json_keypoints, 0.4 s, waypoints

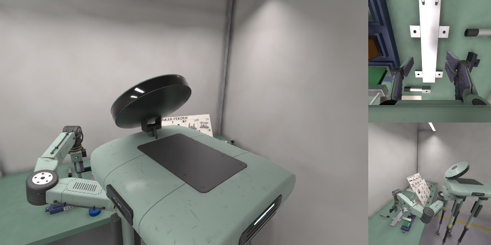R 721 111 934, 0 0 -100, 97 -25 0, 74. Base. Camera -350 326 1580, 69 -64 -33, -67 -74 3
{"arm": {"points": [720.4, 111.7, 1054.4, 675.3, 122.8, 934.2, 766.3, 99.7, 934.6]}, "base": [0.0, 0.0, 0.000]}

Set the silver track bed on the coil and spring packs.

{"arm": {"points": [719.5, 112.2, 999.8, 681.1, 121.9, 879.7, 758.6, 101.6, 879.9]}, "base": [0.1, 0.0, 0.000]}
